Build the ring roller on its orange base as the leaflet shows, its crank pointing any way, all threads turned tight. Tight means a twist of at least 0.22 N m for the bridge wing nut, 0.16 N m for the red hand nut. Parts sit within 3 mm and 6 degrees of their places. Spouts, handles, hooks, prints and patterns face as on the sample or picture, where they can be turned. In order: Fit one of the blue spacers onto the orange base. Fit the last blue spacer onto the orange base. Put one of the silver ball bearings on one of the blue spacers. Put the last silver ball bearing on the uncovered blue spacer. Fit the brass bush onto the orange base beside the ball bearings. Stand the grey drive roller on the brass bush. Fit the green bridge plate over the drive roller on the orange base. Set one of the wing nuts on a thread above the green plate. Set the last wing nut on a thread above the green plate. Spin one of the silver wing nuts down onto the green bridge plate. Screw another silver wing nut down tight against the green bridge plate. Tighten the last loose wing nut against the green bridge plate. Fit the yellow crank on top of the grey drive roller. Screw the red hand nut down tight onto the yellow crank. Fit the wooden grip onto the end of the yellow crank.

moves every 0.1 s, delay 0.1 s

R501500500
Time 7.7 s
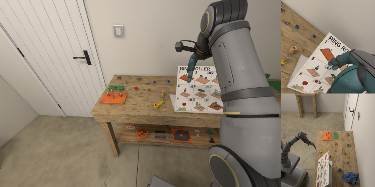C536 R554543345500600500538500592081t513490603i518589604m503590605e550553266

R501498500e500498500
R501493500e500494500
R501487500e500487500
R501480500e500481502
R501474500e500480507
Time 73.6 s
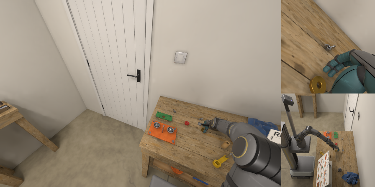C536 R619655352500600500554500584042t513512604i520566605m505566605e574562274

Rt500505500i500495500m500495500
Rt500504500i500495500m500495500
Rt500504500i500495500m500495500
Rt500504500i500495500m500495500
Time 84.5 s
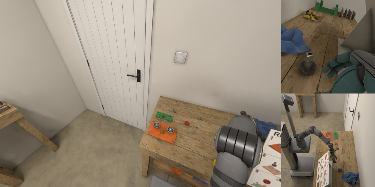C536 R671636330533586540577500436039t513514604i520565605m505565605e573570286

R539502495503515496500
R528501497503511497500
R514500498
R506500499
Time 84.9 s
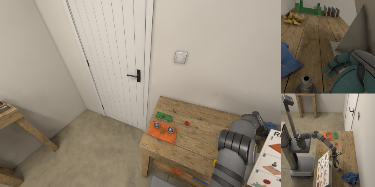C536 R687637328544583535562500422039t513514604i520565605m505565605e583583290

hold
hold
R500499500
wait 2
R500499500
R499499500
hold
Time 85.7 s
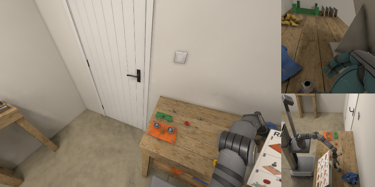C536 R688637328546582535561500421039t513514604i520565605m505565605e584584290

hold
hold
R509502507
R516507513
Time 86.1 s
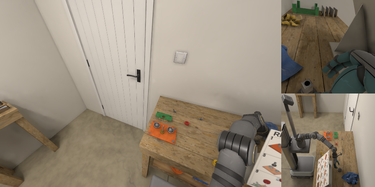C536 R688637328546582535561500421039t513514604i520565605m505565605e584584290

R518519513
R512528509t500503500i500497500m500497500
R506529504t500505500i500495500m500495500
R502522502i500495500m500495500
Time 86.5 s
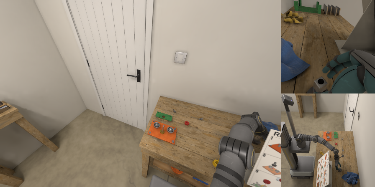C536 R693644332545582535561500420036t513515604i520563605m505563605e590594291

R501512500t500504500i500495500m500495500
R500505500t500504500i500495500m500495500
Rt500504500i500495500m500495500
Rt500504500i500495500m500495500
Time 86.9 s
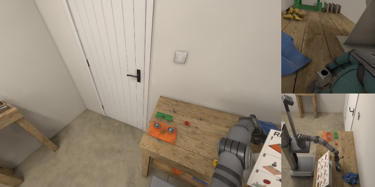C536 R694649333545582535561500421024t513520604i520557605m505557605e591598291

Rt500504500i500495500m500495500
Rt500499500i500495500m500497500
Rt500504499i499498499m500498499
Rt501512497i499496498m500495497
Rt502520494i499493497m500492496
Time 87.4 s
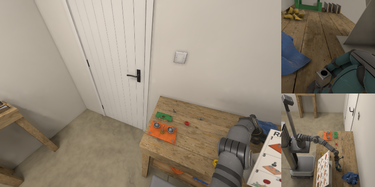C536 R694649333546582535561500421020t513521605i520553606m505553606e591598291

hold
Rt502519494i499491498m499491497
Ri498491497
hold
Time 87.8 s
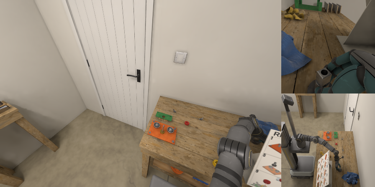C536 R694649333545582535561500421017t513523604i521553605m505553605e591598291

R499498499t501513497i499494498m500494498
R495489500500498500500t501513496
R488479501500494500500
R473474503500485499500t502515496m500494497
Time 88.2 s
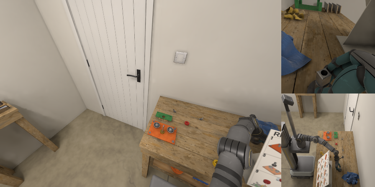C536 R693648332545582535561500421017t512523604i520553605m505552605e590596291

R458478502500476500500t502516495i499493497m500493496
R447484503500471500500t502518494i498492497m500492496
R444489503500469501500t503519494i498491497m500491496
R443492504499469501500
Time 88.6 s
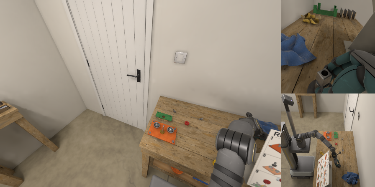C536 R680640334535582546579500439017t512523604i520553605m505553605e578577289

R444492504499469500500
R445491505500469500500
R446491505500469501500
R451491504500472501500
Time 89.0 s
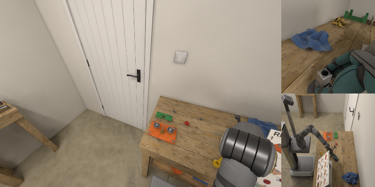C536 R659637336515582556597499474017t513523604i520553605m506553605e568562278

R456492504500474501500
R460493504500477500500
R464492504500479500500
R467493504499481500500
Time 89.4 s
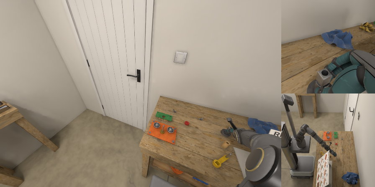C536 R641635338495582557600500508017t513523604i520553605m506553605e569555262

R469494504500482501500
R467494505500480501500
R462492506501478501500e521506463
R458490507501475501500
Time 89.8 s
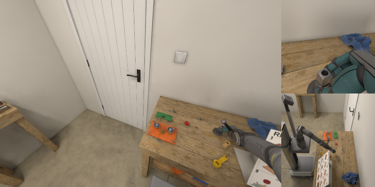C536 R627633339482583553595500532017t513523604i520553605m506553605e574554249

R453488507501472501500
R450487508501470501500
R448486508501469501500
R447486508501469501500
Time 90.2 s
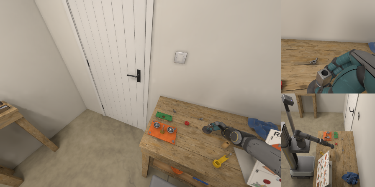C536 R609630341465583544578500562017t513523604i520553605m506553605e583558236

R447487508501469501500
R446487508501469501500
R446488508501469501500
R446487509500469501500e532531515
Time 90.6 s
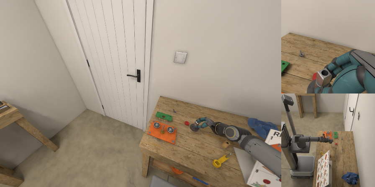C536 R588627343451583527548500588017t513523604i520553605m506553605e595567231

R446487509500469502500e529530523
R445488509500469502500
R444490509500469501500
R445492509500469501500
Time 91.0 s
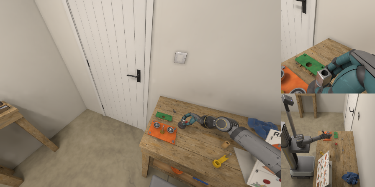C536 R567623345443582506510500599017t513523604i520553605m506553605e604577239

R448497508500471501500
R454502507500474501500
R464504505500481500500
R477503503500487500500
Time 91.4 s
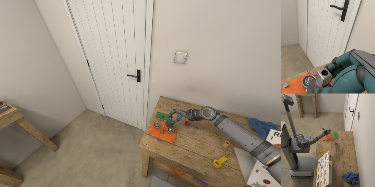C536 R548622347445582484473501596017t513523604i520553605m506553605e607584255

R489501501
hold
R500499500
hold
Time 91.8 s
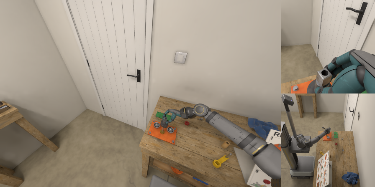C536 R542624348447582478462501593017t513523604i520553605m506553605e607586261

hold
hold
R500499499500500499500
R500501499
R500503499
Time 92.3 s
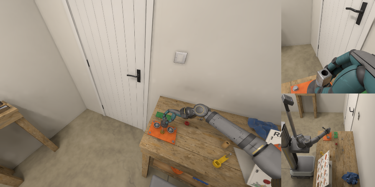C536 R542624348448582478462501593017t513523604i520553605m506553605e607586261

R501505499
R501505500
R501505500
R500505500
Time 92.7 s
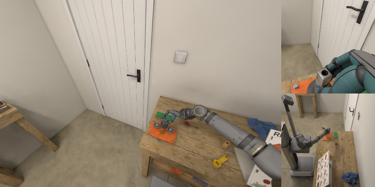C536 R542626347448583478462501593017t513523604i520553605m506553605e607586261

R500506500
R501504500
hold
hold
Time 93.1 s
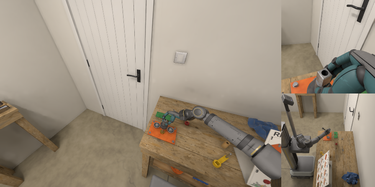C536 R542628347448583478462501593017t513523604i520553605m506553605e607587262

hold
R500507500
R500517500e503509502
R500524500e504511503
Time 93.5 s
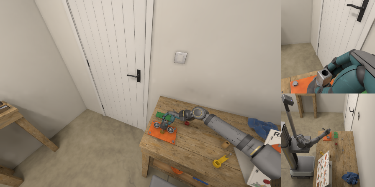C536 R542630348448583478462501593017t513523604i520553605m506553605e607587262

R500524500e504511503
R500523500
R500522500
R501518500
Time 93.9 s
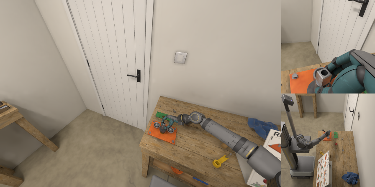C536 R541639347448583478462501593017t513523604i520553605m506552605e608591263

R500513500t502515496i500494499m499494498
R500507500t501505499i500498499m500498499
Rt500499500i500501500m500501500
Rt500499500
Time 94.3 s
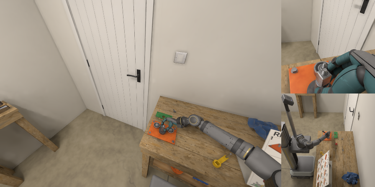C536 R541644347448583478462501593018t513522605i520553605m506553605e609593264

Rt500499500i499502500m500502500
Rt500498500i500502500m500502500
Rt500495500i500506500m500507500
Rt500493500i500508500m500509500
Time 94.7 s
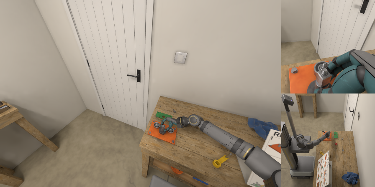C536 R541644347448583478462501593023t513520605i520556605m506555605e609593264

Rt500496500m500507500
hold
hold
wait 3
R501489501500501499500
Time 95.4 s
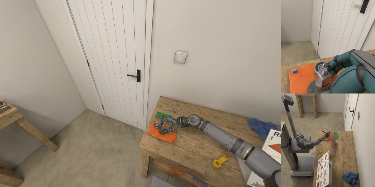C536 R541644347448583478462501593036t512515605i520563605m506564605e609593264

R501477503501502498500t500498500i500502500m500502500
R503468509502506495500t500492500i500508500m500508500
R504467516503510493500t500487500i500513500m500513500
R505472521503514490500t500485500i500515500m500515500
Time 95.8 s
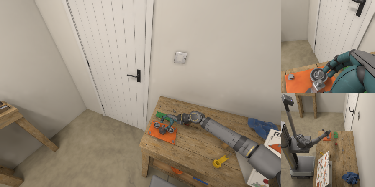C536 R542636350451585482467501594045t512511605i520568605m506568605e607588263

R505481524503516488500
R506492526503517487500
R506502527502518487500e463466512
R506510527501518487500e460471516
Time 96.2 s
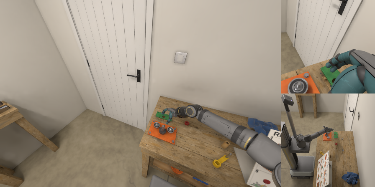C536 R544630359461592494486501599070t512498605i520581605m506581605e597574264

R506514527501518487500
R506516527500517486500
R507516527500517486500
R506517527499517487500
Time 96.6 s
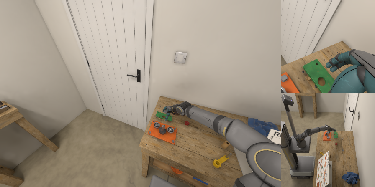C536 R547636369477597501509502600071t512497605i520581605m506581605e582564271

R507517526499517487500
R506516525498516488500
R506515523498515488500
R504512518497512491500
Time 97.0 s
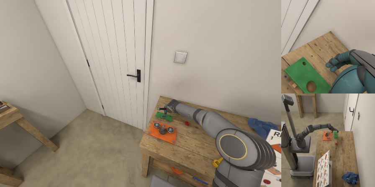C536 R549641379492600502529500596071t512497605i520581605m506581605e569564281

R503510512498508493500
hold
hold
R502500500500501500500
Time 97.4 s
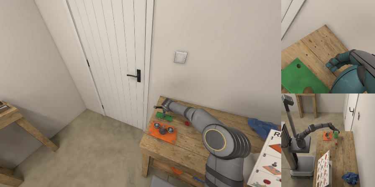C536 R550644383500600500538500592071t512497605i520581605m506581605e564568287

R501500500
hold
hold
hold
R501509499
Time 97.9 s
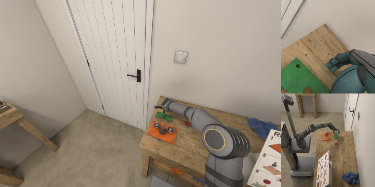C536 R550644383500600500539500592071t512497605i520581605m506581605e564569288

R502518499500499500500
R502524499
R502521499t500502500i500497500m500497500
R501516499t500504500i500495500m500495500
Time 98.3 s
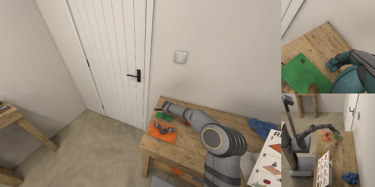C536 R551651383500600500538500592071t512498605i520581605m506581605e564570289

R501510499i500495500
Rt500504500i500495500m500495500
Rt500504500i500495500m500495500
Rt500504500i500495500m500495500
